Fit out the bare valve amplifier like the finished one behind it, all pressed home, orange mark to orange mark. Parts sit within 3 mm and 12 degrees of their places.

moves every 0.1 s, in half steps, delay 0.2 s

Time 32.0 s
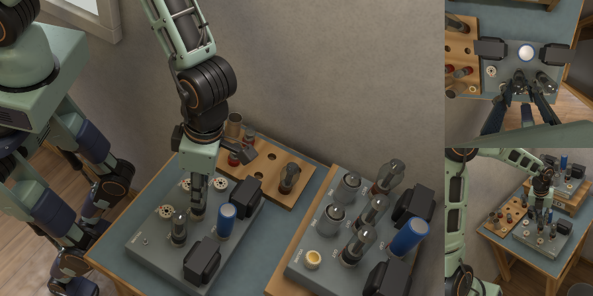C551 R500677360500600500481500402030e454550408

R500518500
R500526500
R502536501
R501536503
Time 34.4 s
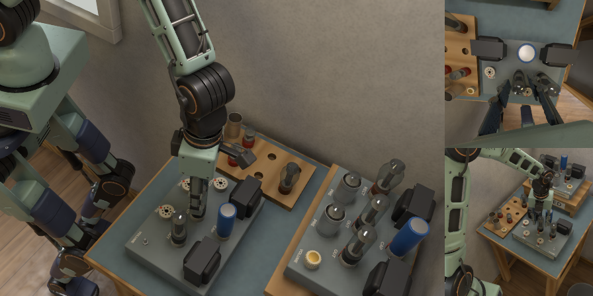C551 R500679360500600500481500402046e455550407

R504422502502494501500
R514418508502492501500
R527430513500490500503
R547462522500488500500
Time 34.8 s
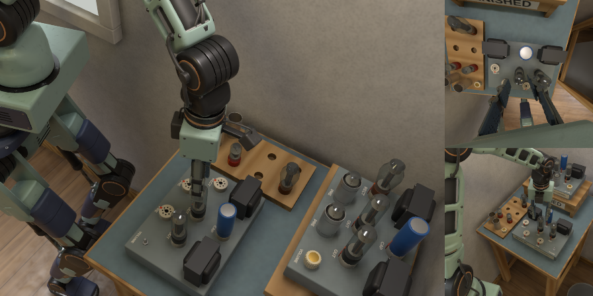C551 R501666360500600500484500401046e449546410

R563494530499486502508
R583516536499484502500
R591524541500484500507
R595528543501484498500
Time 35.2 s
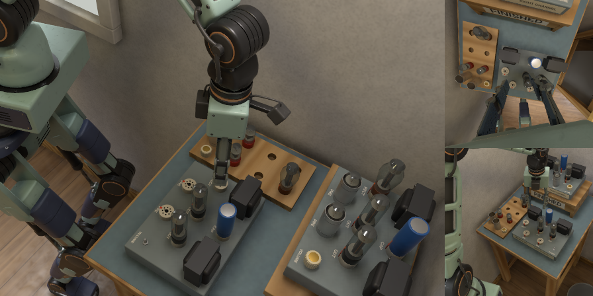C551 R512659366500600500493500400055e449546412

R594528545501484498500
R596530546501482498500
R591530541501484498500
R586534538501488498500
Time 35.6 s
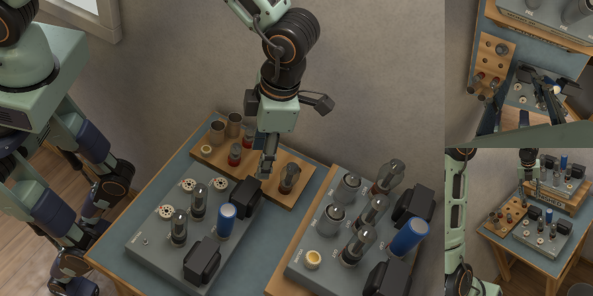C551 R532665375499600500505500400061e462555413

R573534533499492497500e548554513
R547532522
R522526510
R506514501501500498500
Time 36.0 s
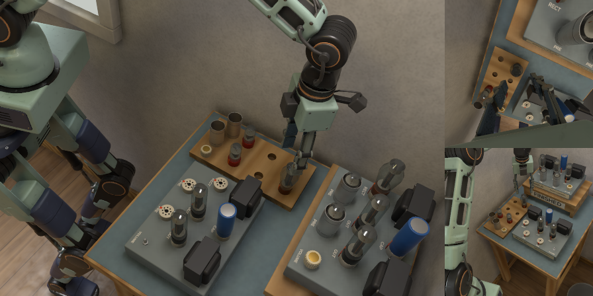C551 R550672383499600500514500401061e474567414

hold
R500500500
hold
R500502500
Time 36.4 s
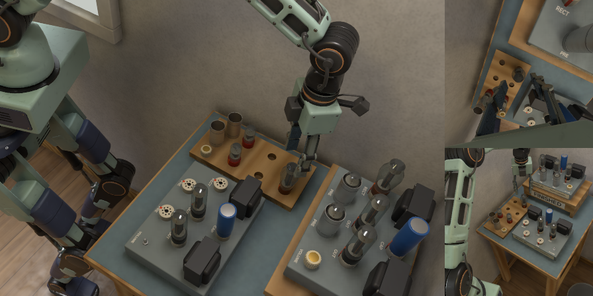C551 R551675383500600500514500401061e477570415

R500508500
R500520500
R498538499500498500500
R497552501
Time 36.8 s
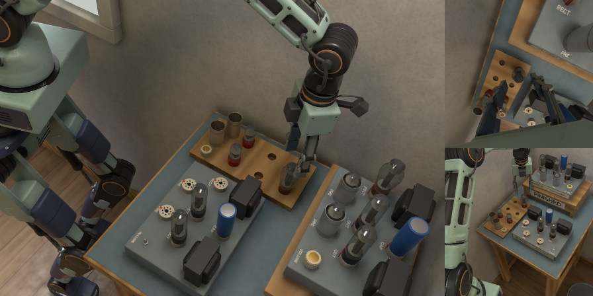C551 R551676383500600500514500401061e477570415

R497558501500498500500
R500556500
R500544500
R502528501
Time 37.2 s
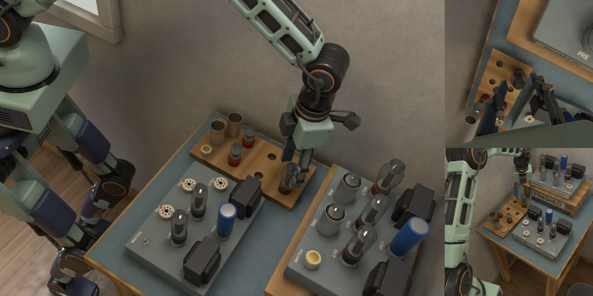C551 R551687384500600500515500401061e479574414

R500512500
hold
hold
R500498500500500500460
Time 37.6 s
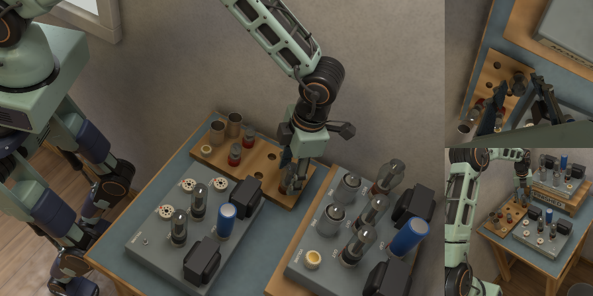C551 R551692384500600500515500401061e481578413

R500500500500500500460
R500500500500500500460
R500500500500500500460
R500500500500500500460
R500500500500500500490
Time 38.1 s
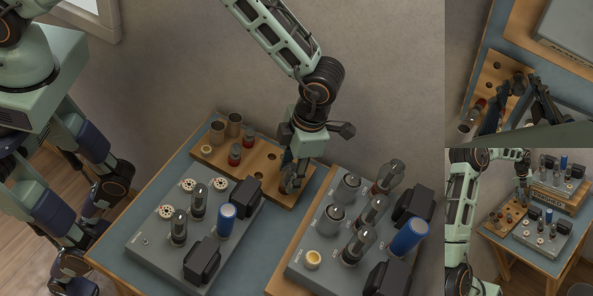C551 R551692383500600500515500401043e481577413

R500500500500500500490
R500500500500500500490
hold
hold
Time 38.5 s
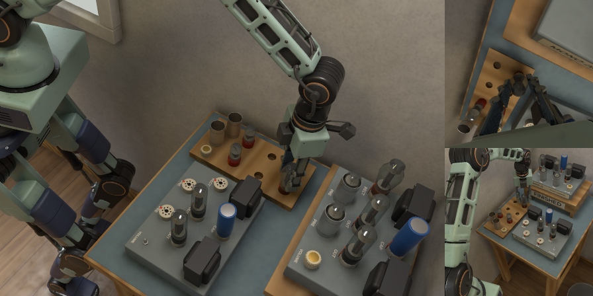C551 R551692383500600500515500401041e481577413

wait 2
R500486500
R500468500
R496438500500504500500
R491418500499508502500
R479402497500518500500
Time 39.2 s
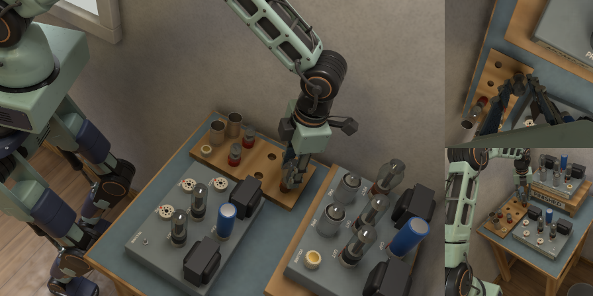C551 R551688383500600500515500401041e480576413

R463400496500530500500
R444410494502534501500
R426424493501534503500
R410446489501534503500e434440521
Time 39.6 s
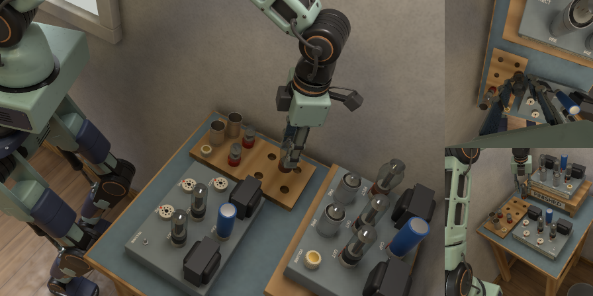C551 R545667383501600500498500400041e472564416

R400464486499536502500
R404492488501534503500
R412516490501530503500
R434546491501524503500
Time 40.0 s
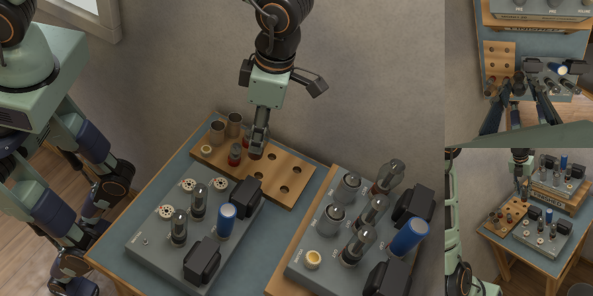C551 R525656381501600500473500404041e457551419

R457564495499516502500
R481560497499508502500
R496540500500504500500
R500518500
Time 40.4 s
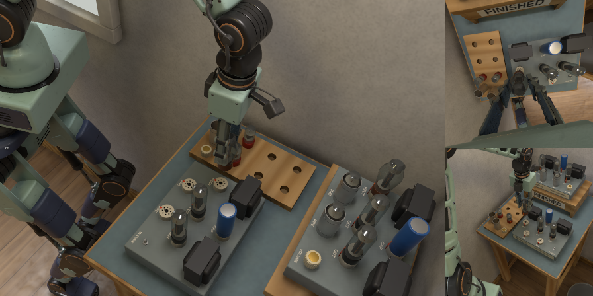C551 R513667379500600500458500409041e451547420

hold
hold
R498512499500498500500
R498526499
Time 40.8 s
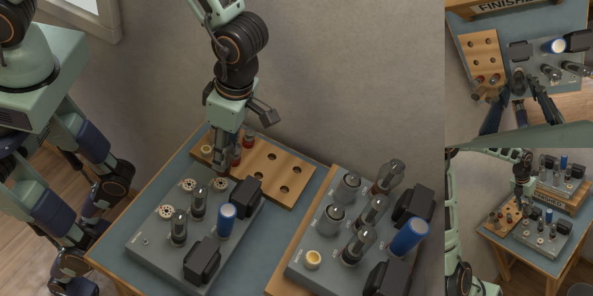C551 R512670379500600500457500410041e454548419

R498532499500498500500
R500530500
R500524500
R501518498
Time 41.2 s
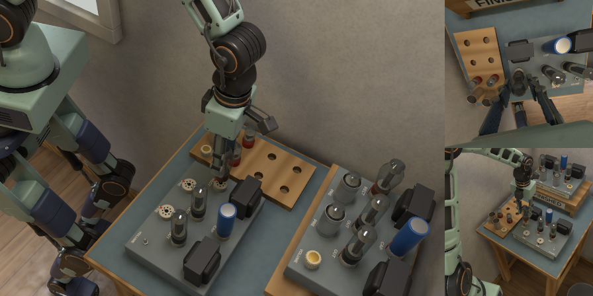C551 R512676379500600500458500409041e456550418

R500516500
R500518500
R500518500
R500518500
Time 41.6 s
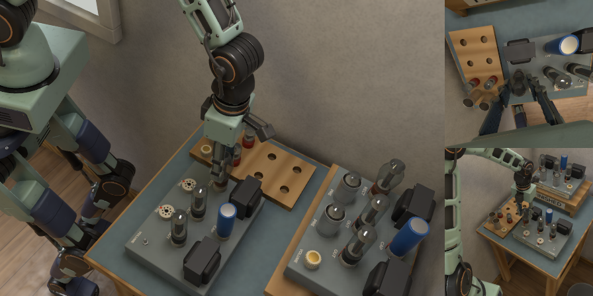C551 R512680379500600500458500409041e458552418

R500526500
R500536500
R500538500
R500534500
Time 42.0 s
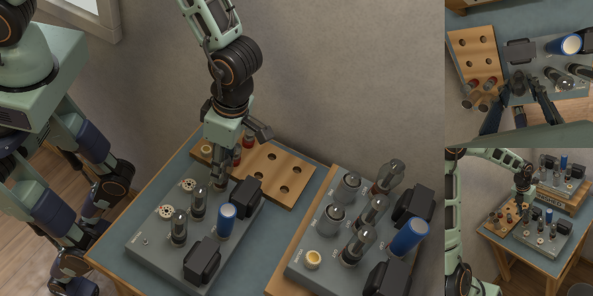C551 R512681379500600500458500409041e459552417

R500518500
R500502500
R500498500
hold
